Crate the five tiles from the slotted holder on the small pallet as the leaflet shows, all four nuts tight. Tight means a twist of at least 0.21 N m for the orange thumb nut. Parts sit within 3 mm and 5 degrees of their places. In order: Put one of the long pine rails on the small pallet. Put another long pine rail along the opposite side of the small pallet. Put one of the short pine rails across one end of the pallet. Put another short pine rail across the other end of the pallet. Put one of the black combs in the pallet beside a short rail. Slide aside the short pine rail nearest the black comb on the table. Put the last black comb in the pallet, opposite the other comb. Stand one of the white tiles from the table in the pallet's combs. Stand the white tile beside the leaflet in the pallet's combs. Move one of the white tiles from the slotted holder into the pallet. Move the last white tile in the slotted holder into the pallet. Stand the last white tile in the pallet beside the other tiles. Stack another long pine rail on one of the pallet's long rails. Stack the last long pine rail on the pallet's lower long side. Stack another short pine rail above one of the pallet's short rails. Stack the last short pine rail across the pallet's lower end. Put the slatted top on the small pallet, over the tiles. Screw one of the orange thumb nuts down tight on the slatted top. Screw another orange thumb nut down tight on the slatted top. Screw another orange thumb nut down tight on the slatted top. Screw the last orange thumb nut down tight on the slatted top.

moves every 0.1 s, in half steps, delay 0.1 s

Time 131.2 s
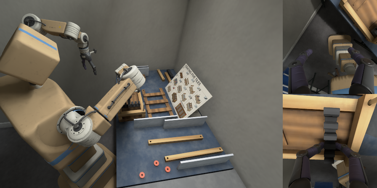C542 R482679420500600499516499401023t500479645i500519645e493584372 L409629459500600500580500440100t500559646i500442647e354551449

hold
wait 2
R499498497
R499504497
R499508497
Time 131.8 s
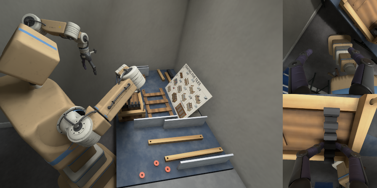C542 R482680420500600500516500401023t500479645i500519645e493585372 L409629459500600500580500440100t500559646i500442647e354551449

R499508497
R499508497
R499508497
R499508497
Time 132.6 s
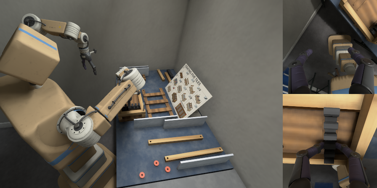C542 R482684420500600500516500401023t500479645i500519646e493588373 L409629459500600500580500440100t500559646i500442647e354551449

R499508497
R499508497
R499508497
R499508497
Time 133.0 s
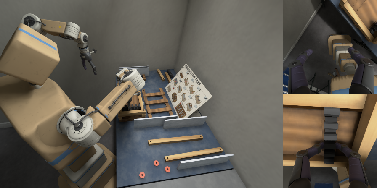C542 R482687420500600500516500401023t500479645i500519645e493589373 L409629459500600500580500440100t500559646i500442647e354551449

R499508497
R499506497
hold
R499496497
hold
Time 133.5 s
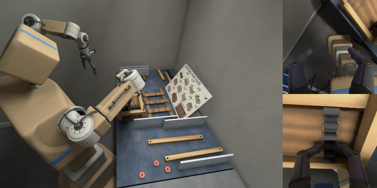C542 R482688420500600500516500401023t500480645i500519645e493590374 L409629459500600500580500440100t500559646i500442647e354551449

R499498497
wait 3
Rt500513495i500479492
Rt500500499i500499500
Rt500498500i500502500
Rt500497500i500504500
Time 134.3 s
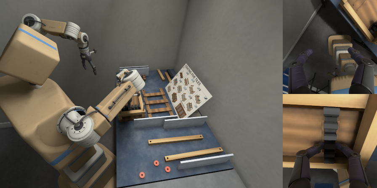C542 R482688420500600500516500401026t500478645i500520646e493590374 L409629459500600500580500440100t500559646i500442647e354551449

hold
hold
Ri500502500
Rt500499501
Rt500498501i500502501
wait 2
Ri500501500 E507500
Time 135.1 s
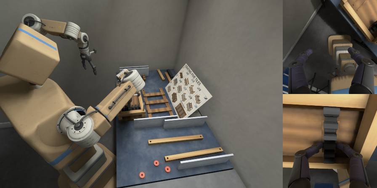C542 R482688420500600500516500401035t500474646i500526647e493590374 L409629459500600500580500440100t500559646i500442647e354551449

E528500
E559500
E594500
E624500
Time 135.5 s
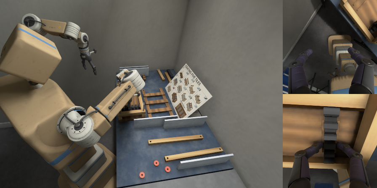C542 R482688420500600500516500401036t500474646i500526647e493590374 L409629459500600500580500440100t500559646i500442647e354551449

E643500
E650500
E642500
E623500
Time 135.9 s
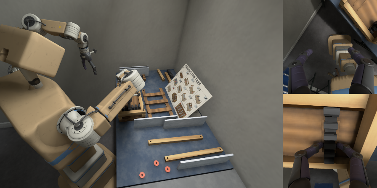C542 R482688420500600500516500401036t500474646i500526647e493590374 L409629459500600500580500440100t500559646i500442647e354551449

E593500
E556500
hold
hold
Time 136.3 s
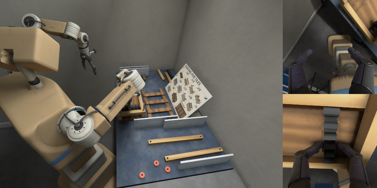C542 R482688420500600500516500401036t500474646i500526647e493590374 L409629459500600500580500440100t500559646i500442647e354551449

hold
hold
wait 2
R500478498
R500456498
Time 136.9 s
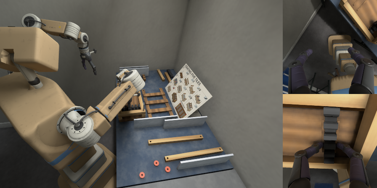C542 R482688420500600500516500401036t500474646i500526647e493589373 L409629459500600500580500440100t500559646i500442647e354551449

R498430496
R498414496
R500402498
R500406496
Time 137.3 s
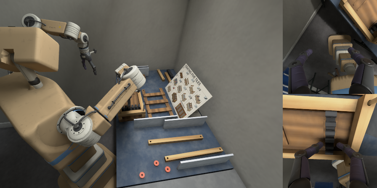C542 R481673420500600500516500401036t500473646i500526647e492579370 L409629459500600500580500440100t500559646i500442647e354551449

R498404496
R500404494
R505408482
R513408465
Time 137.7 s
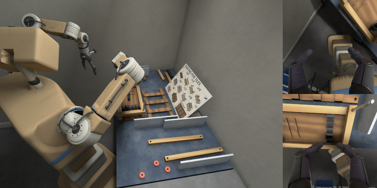C542 R482654420500600500516500401036t500473646i500526647e490568366 L409629459500600500580500440100t500559646i500442647e354551449

R522416441e508436440
R529418423e515436425
R534422411e517440415
R531428415e509448416
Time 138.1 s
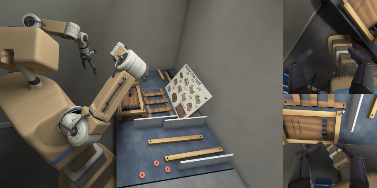C542 R486637408500600501516501401036t500473646i500526647e494555350 L409629459500600500580500440100t500559646i500442647e354551449

R522452443e500466446
R507480476
hold
hold
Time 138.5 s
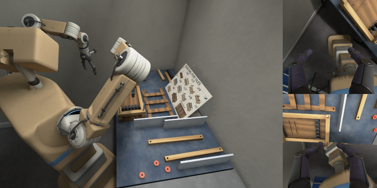C542 R490629399500600500516500401036t500473646i500526647e494550343 L409629459500600500580500440100t500559646i500442647e355551449

R498500498500500500500
R498498496
R498492496 L498492496
R498480498e510496508 L498480498e506494510
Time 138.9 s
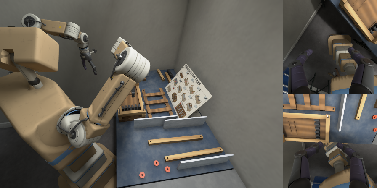C542 R490629399500600500516500401036t500473646i500526647e494550343 L409629459500600500580500440100t500559646i500442647e354551449

R498462498e517488515 L498462498e507484516
R500450498e517480515 L498450498e509474516
R500446498e511478514 L498446496e512474512
R498450496e507474514 L498448498e512474510
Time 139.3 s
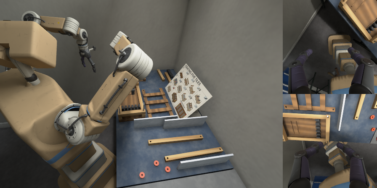C542 R490621399500600500516500401036t500473646i500526647e497547344 L409621459500600500580500440100t500559646i500442647e355546451

R498458498e506470510 L498458498e510472510
R498476498e504476508 L498476498e508478508
Le506490504
hold
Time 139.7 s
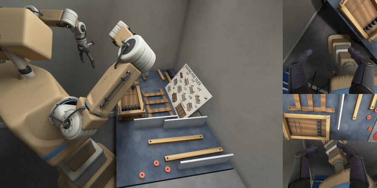C542 R490614399500600500516500401036t500473646i500526647e498542345 L409614459500600500580500440100t500559646i500442647e356542453

hold
hold
hold
B500501498
